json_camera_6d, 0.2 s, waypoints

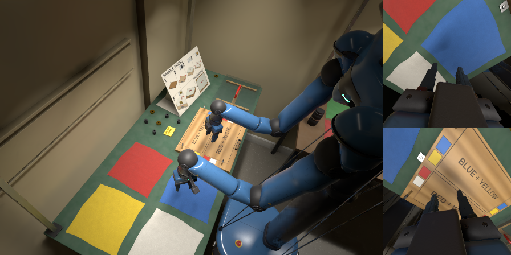R 107 48 1260, -9 64 76, -47 -70 54, 48. L -36 264 1027, -9 65 76, 96 -15 24, 48. Base. Camera 1069, 9 -65 -75
{"right": {"position": [0.107, 0.048, 1.260], "rotation": [-0.877, 0.310, -0.366, -0.471, -0.699, 0.538], "gripper": 0.048}, "left": {"position": [-0.036, 0.264, 1.027], "rotation": [-0.270, -0.747, 0.607, 0.958, -0.149, 0.244], "gripper": 0.048}, "base": [0.000, 0.000, 0.000]}

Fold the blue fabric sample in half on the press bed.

{"right": {"position": [0.097, 0.074, 1.235], "rotation": [-0.792, 0.410, -0.452, -0.603, -0.639, 0.477], "gripper": 0.048}, "left": {"position": [-0.034, 0.278, 1.023], "rotation": [-0.126, -0.761, 0.636, 0.988, -0.037, 0.151], "gripper": 0.048}, "base": [0.000, 0.000, 0.000]}
